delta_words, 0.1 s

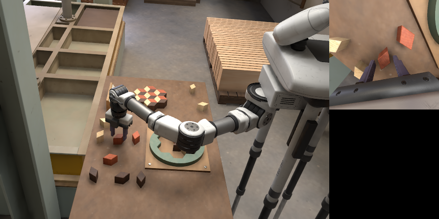R -123 975 1097, 0 100 0, 92 0 -39, 50. Base. Camera 1020, 5 59 80, 100 -9 0

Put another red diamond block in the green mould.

R right 1 tipaway 0 close 40 B500500500
